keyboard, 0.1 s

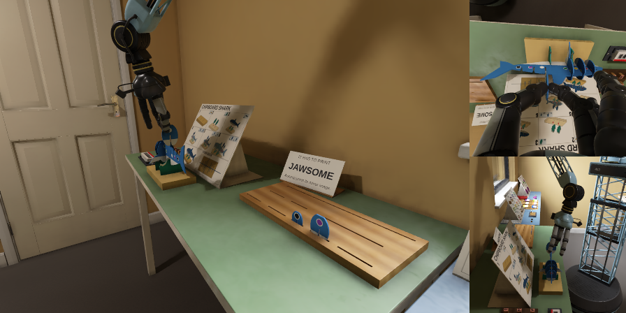R -244 93 793, 18 96 21, -54 -8 84, 0, tips 0 -11 175, 30 95 176, 0 9 177, -30 95 176. Camera 298, -1 25 97, 100 2 0

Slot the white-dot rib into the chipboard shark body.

> f5
